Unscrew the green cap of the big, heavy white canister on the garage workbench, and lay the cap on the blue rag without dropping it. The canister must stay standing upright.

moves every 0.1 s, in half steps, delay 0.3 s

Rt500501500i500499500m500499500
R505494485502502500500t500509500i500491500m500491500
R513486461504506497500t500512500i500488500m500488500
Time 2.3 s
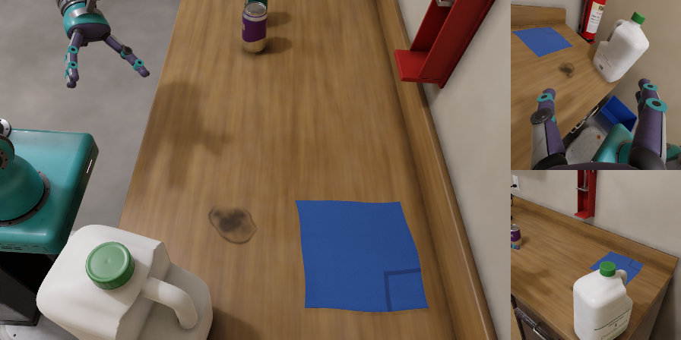C555 R448611373546539420429463440106t500437622i510562623m490562623e388569365

R522474431507516495500t500511500i500489500m500489500
R532462405513528492500t500509499i500490499m500490499
R537456392516534487500t500507499i500490499m500490499
R539456387518536485500t500506500i500496500m500496500
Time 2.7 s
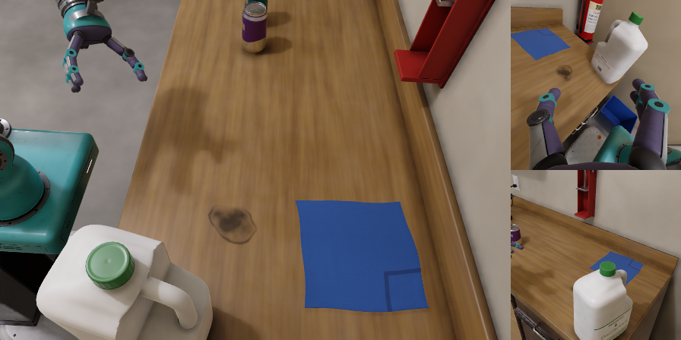C555 R450608365542541419425466444090t500447623i510551624m490551624e387569361

R536458386516538485500t500506500i500495500m500495500
R536458386514538485500t500501501i500495500m500495500
R538456385513536483500t500517500i500481499m500481499
R538454385513538481500t500502500i500499500m500499500
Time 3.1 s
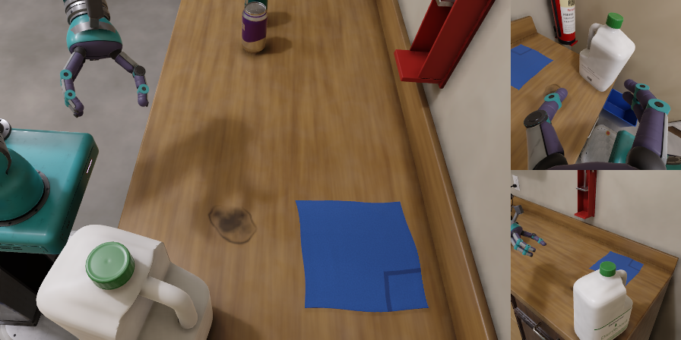C555 R457600344526548416411479460075t500454622i510544623m490544623e386569358

R536458396509536484500t500506499i500496500m500496500
R531466413508530486500t500495499i500508500m500508500
R522476433504522489500
R513486451503514493500
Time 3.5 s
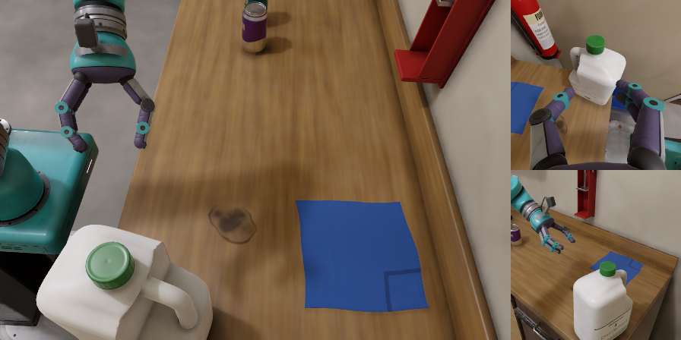C555 R465590317506555417401494488059t500462623i510536623m490536623e397570357

R509492470t500498500
R506496487498502498500
hold
R500500500
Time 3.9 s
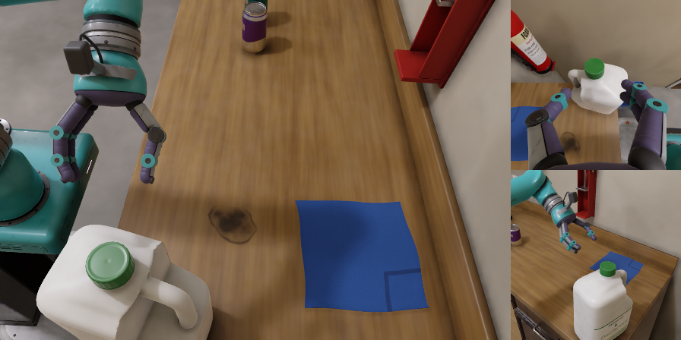C555 R469586306500558419400499500067t500459622i510540623m490540623e406572355

hold
hold
R500502498t500502500i500499500m500499500
R501516482502500500500t500505500i500497500m500497500
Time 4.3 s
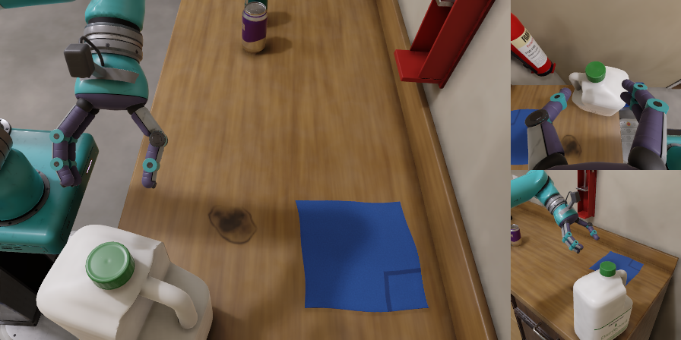C555 R469586306500557418400500500068t500458622i510541623m490541623e406573355

R499532464t500517499i500487500m500487500
R501542449t500505500i500495500m500495500
R500546443t500516498i500487499m500487499
R501544447t500495500i500502500m500502500
R500534457t500498500i500499500m500499500
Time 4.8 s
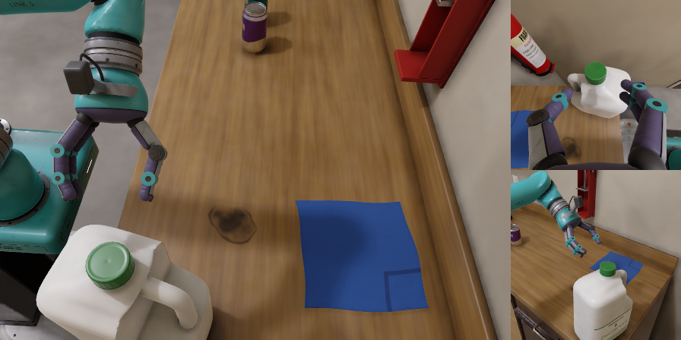C555 R469591300500558418400500500053t500467622i510535623m490535623e405572353

R501522471
R501512482
R501506492
hold
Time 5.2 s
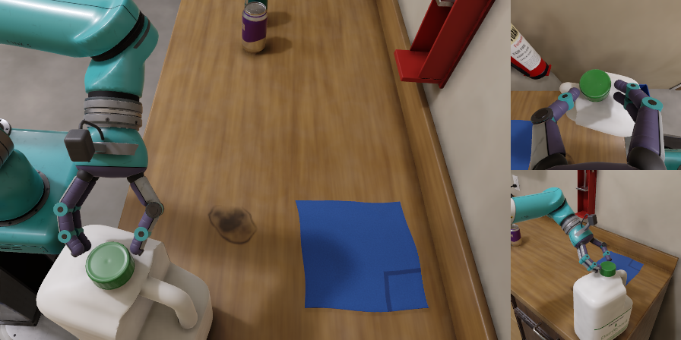C555 R469599290500558418400500501049t500468622i510532623m490532623e405572350

hold
R500498500t500504500i500496500m500496500
Rt500505500i500495500m500495500
Ri500495500m500495500
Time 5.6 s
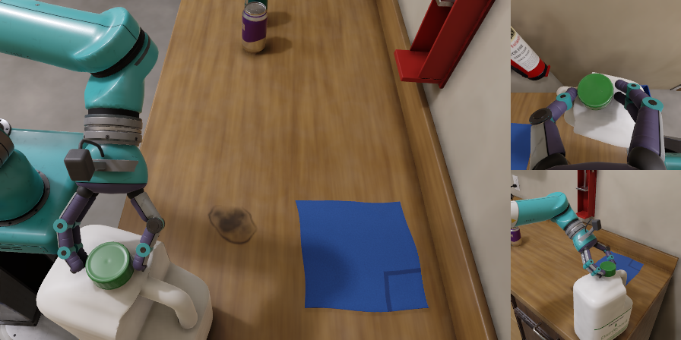C555 R469600288500558418400500500050t500468622i510532623m490532623e405573350

Rt500499500i500495500m500495500
Rt500508499i500494499m500494499
Rt500526491i500481495m500481495
Rt500540480i500470489m500470489
Rt500543476i500466486m500466486
Rt500542476i500465485m500465485
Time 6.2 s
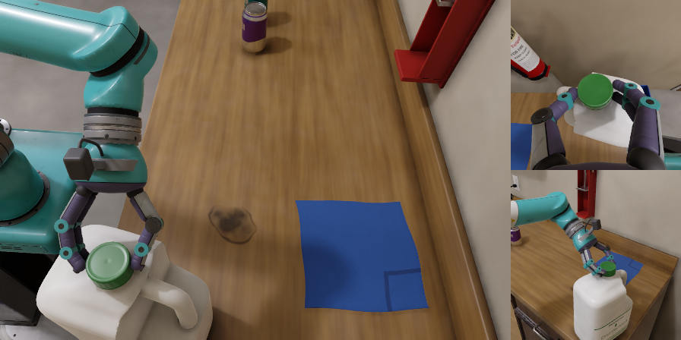C555 R469600288500558418400500500043t500470622i510528623m490527623e405573350

hold
hold
R500508500
R504518497
R505524495500498500500
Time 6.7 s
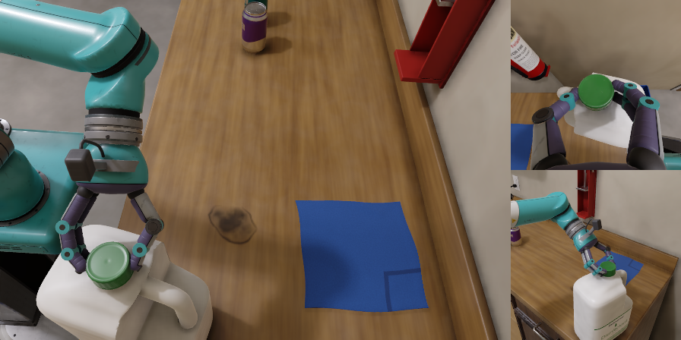C555 R469600288499558418400500500039t500473621i510527623m490527623e406573350

R505528493502494500500
R505528493502486502500
R505528493502482502500
R505528493504486501500
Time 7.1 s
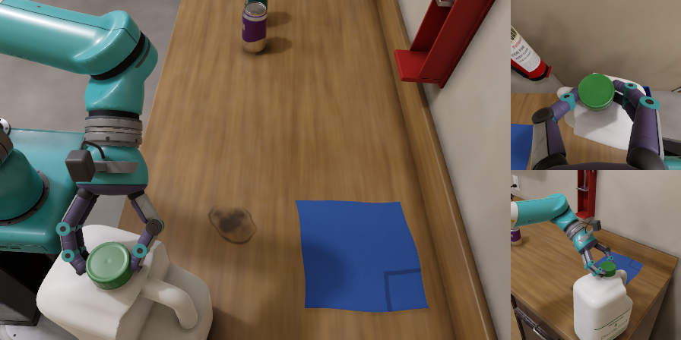C555 R469601288502556417400501498039t500474621i510527623m490527622e405572350

R505526495m500466488
R507526495503496504500
hold
hold
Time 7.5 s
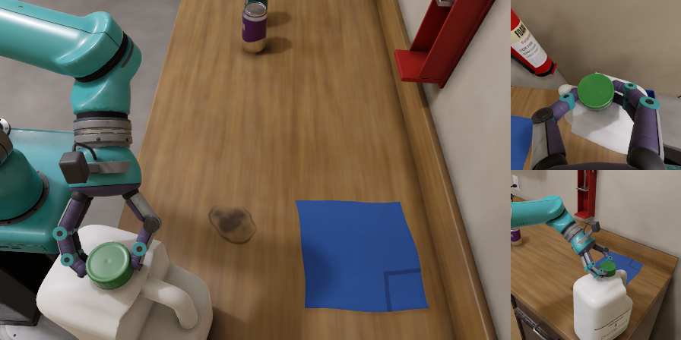C555 R469601287508557418400502491039t500473621i510526622m490526621e401571350

R505528493503490504500
R505530493503486504500
R505530493503484504500
R505530493503484504500
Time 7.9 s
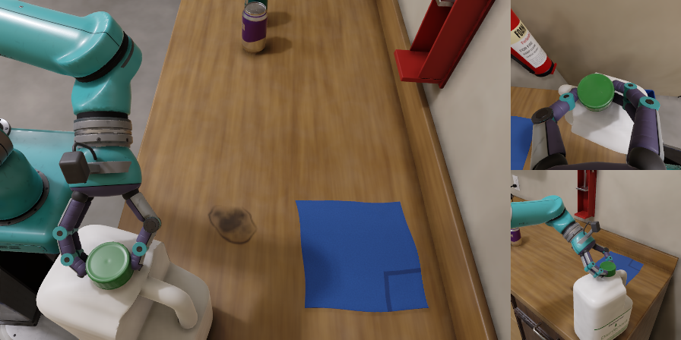C555 R469601287509556418401501490039t500473621i510526622m490526621e401571350

hold
hold
hold
R508528490
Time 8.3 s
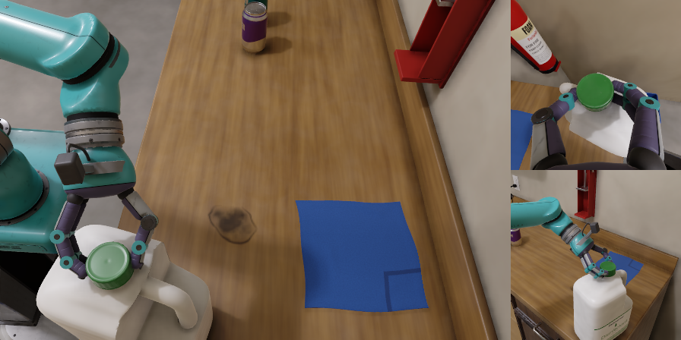C555 R469601288515556419401502483039t500472621i510526622m490525620e398570351

hold
hold
R506528491502492502500
R506530491502488502500
R506530491505488503500
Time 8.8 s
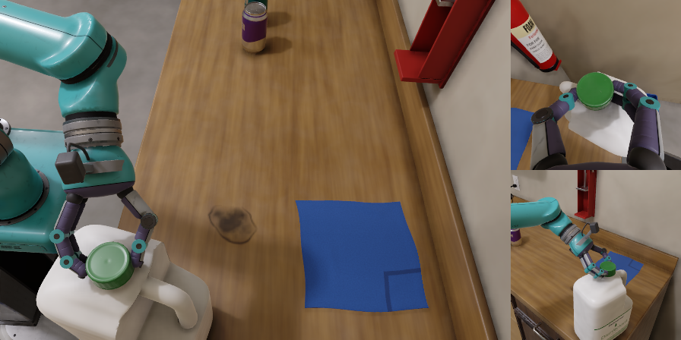C555 R469601288515556419402501482039t500472621i510526622m490525620e397570351

R506530491505490503500
R506528491502492502500
hold
hold
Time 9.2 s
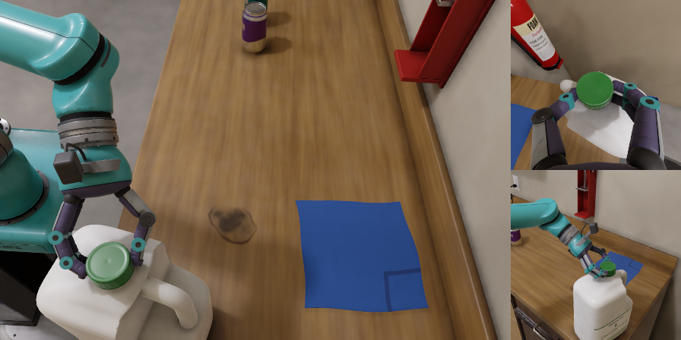C555 R468601288519556420403500477039t500472621i510526621m490524620e396570351

R508530490504494499500
R506530491504490499500
R506530491504488501500
R506530491504488501500
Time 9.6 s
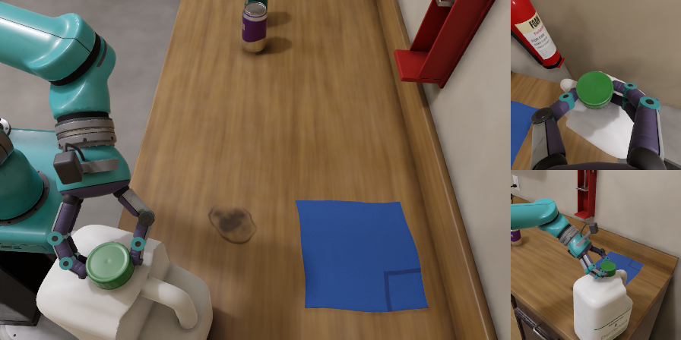C555 R468601288520556420403500475039t500472621i510526621m490524619e394570352

R508530488504488499500i500468488m500470491
R508530488504488499500
R508530488502488502500
R508530488502488502500
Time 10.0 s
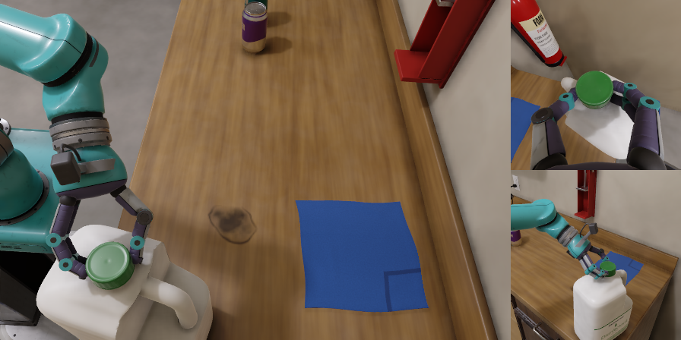C555 R468601288524556421404500471039t500472621i510525621m490524619e392569352

R508530488504486499500
R508530488504484499500
hold
hold
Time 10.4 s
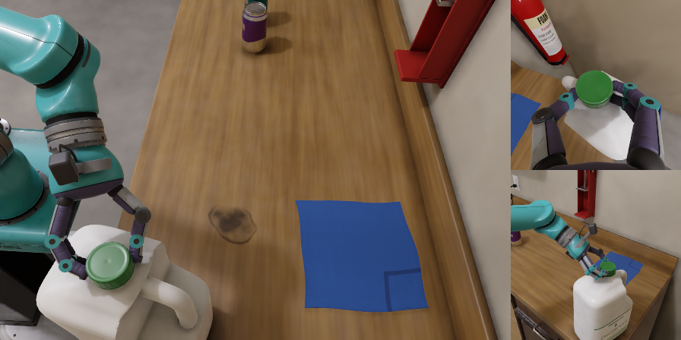C555 R468602288528556422406499466039t500471622i510525621m490523619e390569353

R510530490504488501500
R508532490504484501500
R508532490504484499500
R508532490504484499500
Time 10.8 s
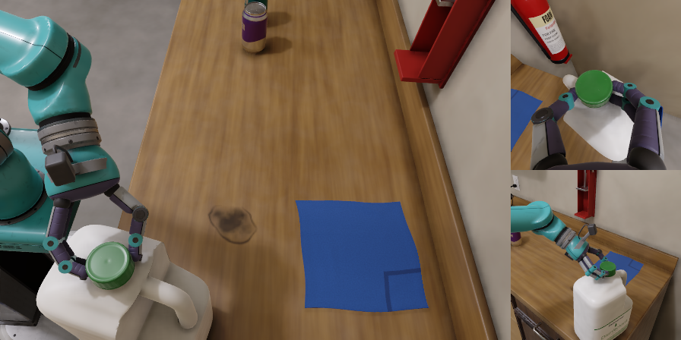C555 R468602288530556423407500463039t500471622i510525621m490523619e389569353

R510532490
hold
hold
R510532490504486501500
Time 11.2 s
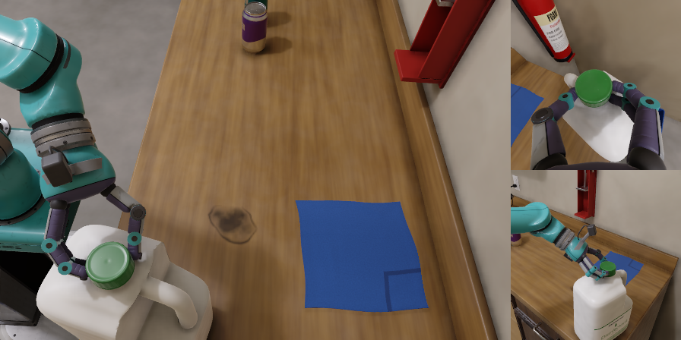C555 R468602288535556425409500458039t500470622i510524621m490523618e387569353

R508532490504482501500
hold
hold
hold
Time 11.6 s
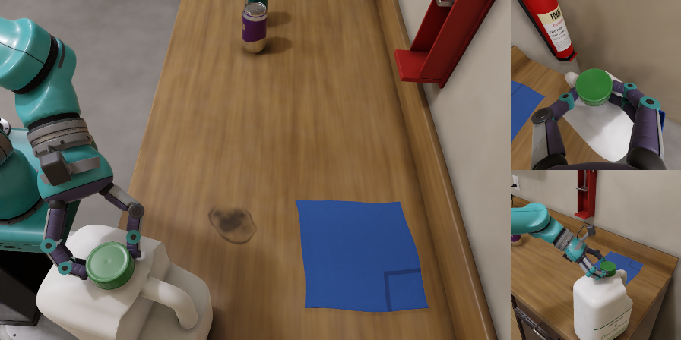C555 R467602289537556426411499454038t500472622i510525621m490523619e386569354

hold
R511530484504506499500
R512526486504516499500t500541478i500470490m500474493
R512518486506516499500t500536483i500474492m500478495
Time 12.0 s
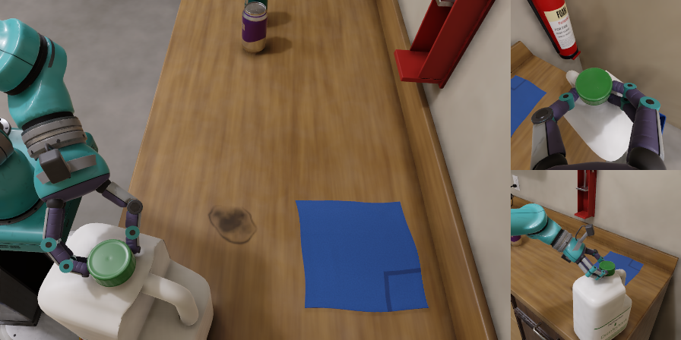C555 R467602290540556428413499450037t500472621i510525621m490522619e384569354

R509506484506510497500t500530488i500478495m500482497
R505498483504506497500t500524492i500482496m500485498
R506492489t500517496i500486498m500489499
Rt500505499i500494499m500496499
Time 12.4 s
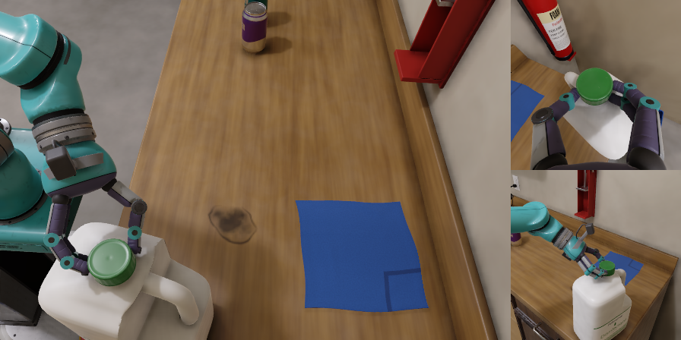C555 R468601290533557425409498459037t500473621i510526622m490523620e388569353

R503494493t500498500i500499499m500500499
R501496494t500497500i500500499m500501499
Rt500497499i500501499m500502499
Rt500498500i500503500m500502500
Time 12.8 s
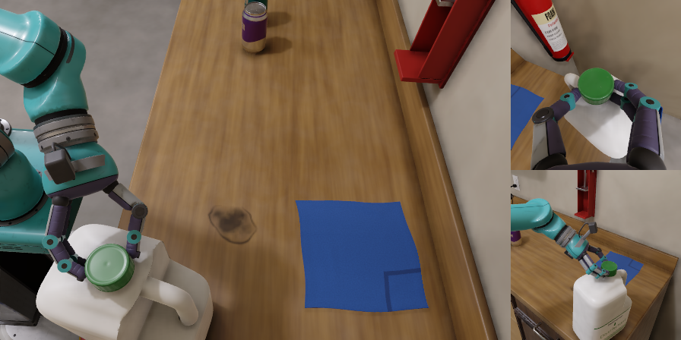C555 R468600289532558425408499460039t500473621i510529623m490525622e388569353

Rt500490500i500512500m500514501
Rt500484501i500515501m500518502
Rt500485501m500515502
Rt500493501
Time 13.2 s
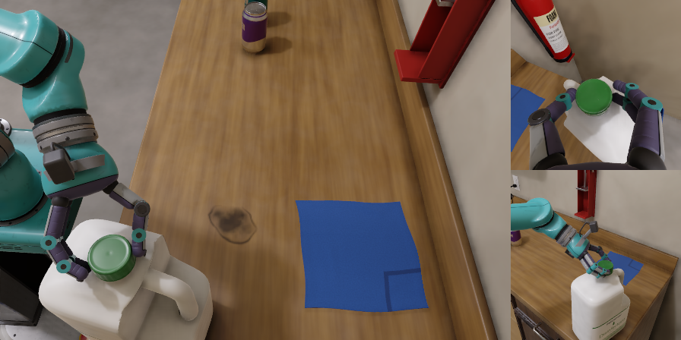C555 R468600288533557425408500460048t500467621i510530622m490528621e388569353

Rt500499500
hold
Ri500501500
hold
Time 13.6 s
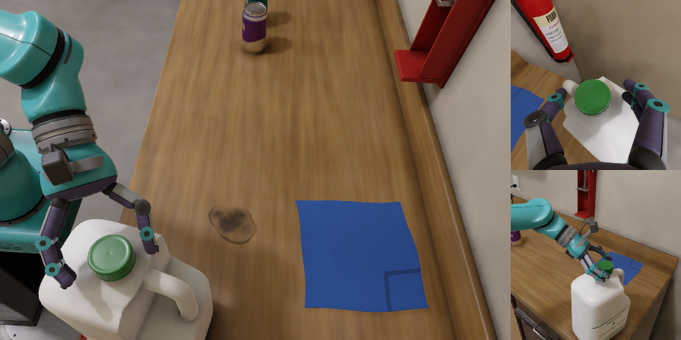C555 R468600288533557425408500460077t500453622i510543623m490543623e388569353

hold
hold
R500500502507500503500t500505500i500496500m500496500
R500498502513500506500i500495500
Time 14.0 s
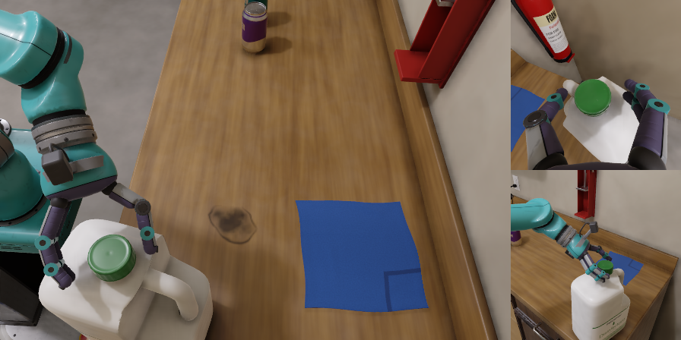C555 R468600288533557425408500460076t500454622i510544623m490544623e388569353

R503498504518500507500t500505500m500495500
R503498506520500509500t500507500i500495500m500495500
R501498504516500507500t500508500i500495500m500495500
R500498502509500504500i500495500m500495500
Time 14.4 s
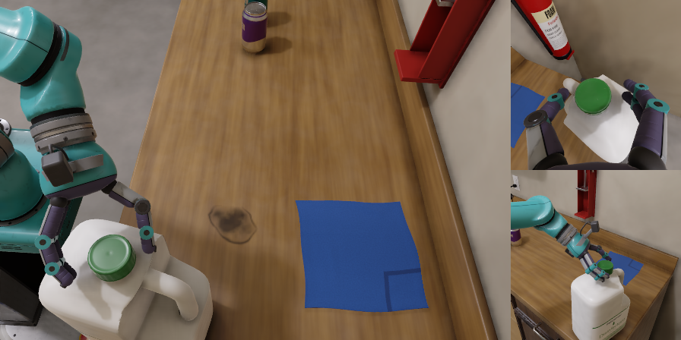C555 R468600288531563429408500460069t500458622i510541623m490541623e390569352

R500498502504500501500t500500501i500495500m500495500
Rt500500501i500496500
Rt500503500
Rt500514498i500492499m500492499
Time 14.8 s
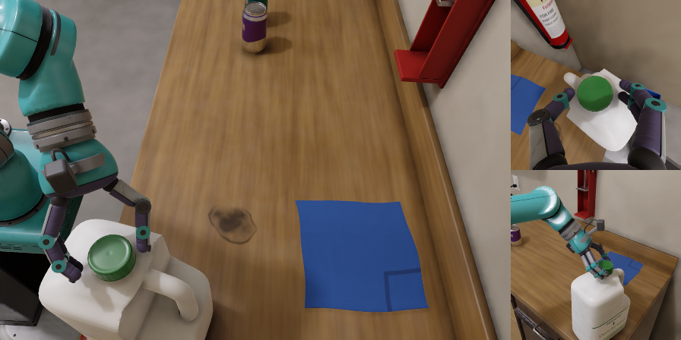C555 R469599289528571435408500460057t500465622i510536623m490536623e393569351

Rt500504499i500495500m500495500
Rt500505500i500495500m500495500
Rt500499500i500495500m500495500
Rm500501500
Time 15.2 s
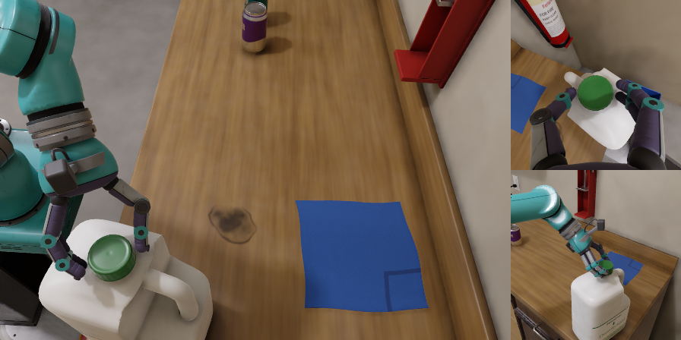C555 R469599289528571435408500460046t500470622i510530623m490531623e393569351

Rt500505500i500497500m500497500
Rt500523493i500485496m500484496
Rt500538483i500473490m500471490
Rt500543476i500466486m500465486
hold
R498500500t500542476i500465485m500464485
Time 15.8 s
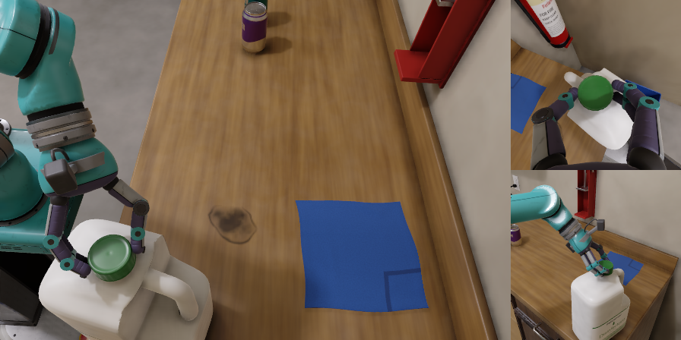C555 R469599289528571435408500460041t500472622i510527623m490528623e393569351

Rt500541476
hold
R498500500
R502508498
R503518495
R505524495500498500500
R505530493502494500500
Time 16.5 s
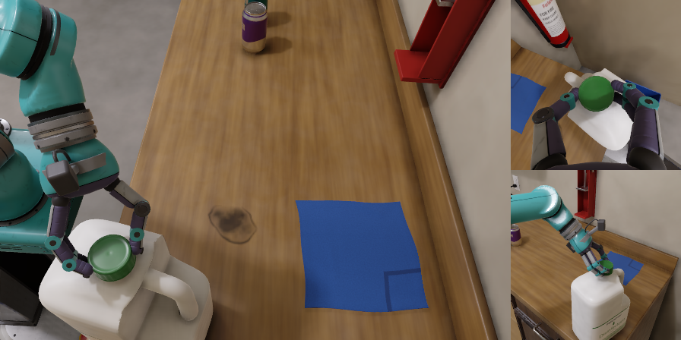C555 R469600289528571435408500460039t500474621i510526623m490527623e393569351

R505530493502488502500
R505528493503484504500i500466486m500465487
R505526493503488504500
hold
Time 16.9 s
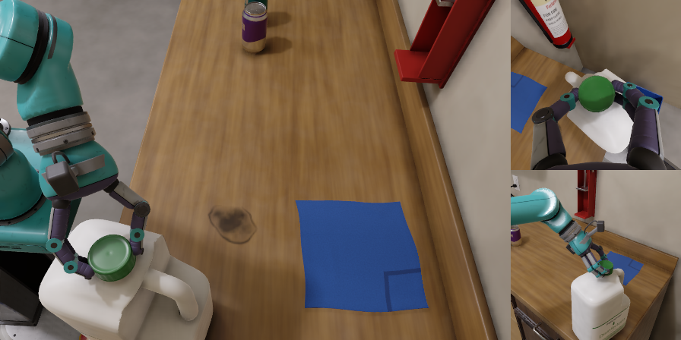C555 R469600289533570436411501455038t500474621i510526622m490527622e391569351

R507526495502496502500
hold
hold
R507526495501492504500
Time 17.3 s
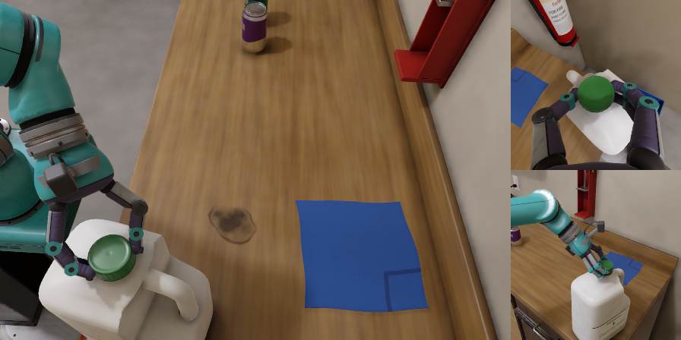C555 R469600289535570438412501452038t500474621i510526622m490527621e390569352

R505528495501486504500
R505528495503484504500
R505526495503484504500
hold
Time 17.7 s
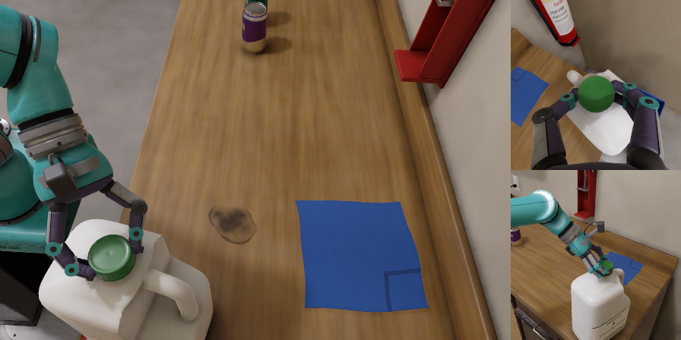C555 R469600289537569438414501449038t500473621i510525622m490527621e390569352

hold
hold
R507526495503488504500
R507526495503484504500
